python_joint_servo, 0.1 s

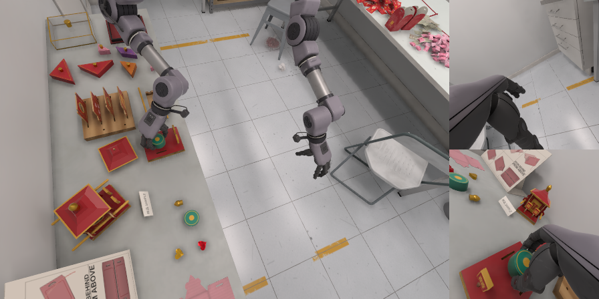R joints -40 27 114 -17 -73 98, 209 -478 854, 0 0 -100, 26 -97 0, 48, tips 15 14 125, 23 77 125, 5 78 126, -11 41 61, -27 39 55. L joints 31 -16 45 155 41 -162, 609 -14 814, 0 0 -100, -100 0 0, 96, tips 15 12 123, 26 -105 124, 5 -106 125, -16 -106 122, -40 -102 103. Torso joints 568. Base. Camera 609 -538 1570, -29 32 -90, 58 81 10
right.servo_j([-0.701, 0.474, 1.985, -0.299, -1.273, 1.715])
right.gripper.move(0.048)
right.move_thumb(0.015, 0.014, 0.125)
right.move_index(0.023, 0.077, 0.125)
right.move_middle(0.005, 0.078, 0.126)
right.move_ring(-0.011, 0.041, 0.061)
right.move_little(-0.027, 0.039, 0.055)
left.servo_j([0.533, -0.282, 0.778, 2.704, 0.710, -2.833])
left.gripper.move(0.096)
left.move_thumb(0.015, 0.012, 0.123)
left.move_index(0.026, -0.105, 0.124)
left.move_middle(0.005, -0.106, 0.125)
left.move_ring(-0.016, -0.106, 0.122)
left.move_little(-0.040, -0.102, 0.103)
torso.move(0.568)
base.move(0.000, 0.000, 0.000)

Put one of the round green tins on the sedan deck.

right.servo_j([-0.719, 0.480, 1.991, -0.299, -1.268, 1.726])
right.gripper.move(0.033)
right.move_thumb(0.015, 0.018, 0.125)
right.move_index(0.023, 0.076, 0.125)
right.move_middle(0.005, 0.076, 0.126)
right.move_ring(-0.011, 0.041, 0.063)
right.move_little(-0.027, 0.038, 0.057)
left.servo_j([0.534, -0.282, 0.778, 2.703, 0.709, -2.832])
